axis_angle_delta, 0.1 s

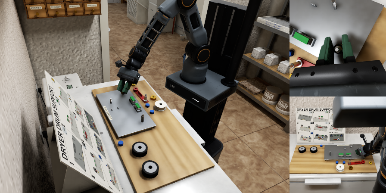R 512 -89 54, 67 23 -71, 32 -95 0, 20. Camera 1056 629 657, -57 -58 -58, -74 67 6

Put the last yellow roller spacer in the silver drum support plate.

position: 0.0 0.0 -0.6; rotation: -0.25 -0.97 -0.05 0.4; gripper: 3.3
